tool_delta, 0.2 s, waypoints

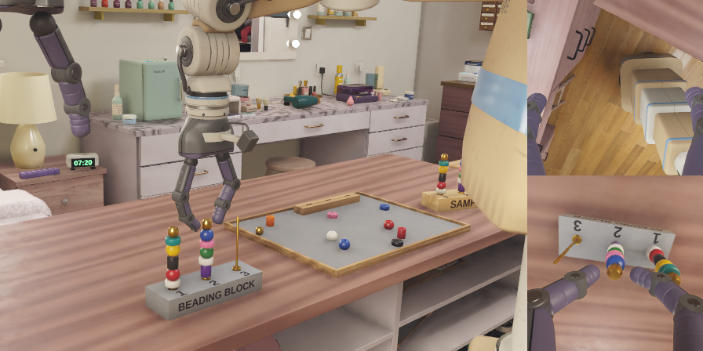R -71 287 861, 1 100 0, -67 1 -74, 27, tips 0 -22 146, 0 22 146. L -191 103 506, 0 100 0, 36 0 93, 126, tips 0 75 146, 0 -74 147. Base. Camera 410, 1 25 97, 100 -4 0

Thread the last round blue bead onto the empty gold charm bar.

R505498496500500500502t500500500i500501500 L500500500
